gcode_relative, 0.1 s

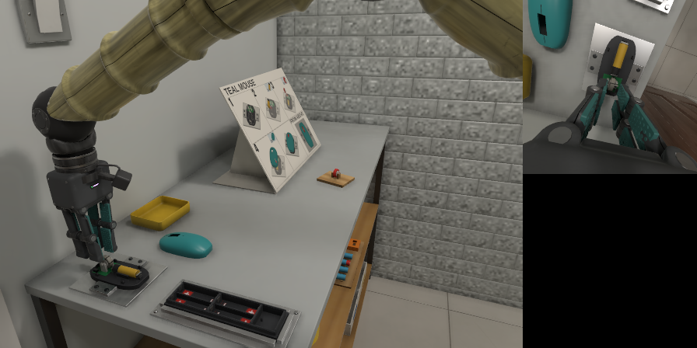R 937 -288 820, -1 1 -100, 30 96 0, 20. Camera 591 236 1178, 9 -92 -38, -100 -9 -2

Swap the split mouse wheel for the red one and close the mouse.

G91 G1 X0.3 Y0.1 Z-2.5
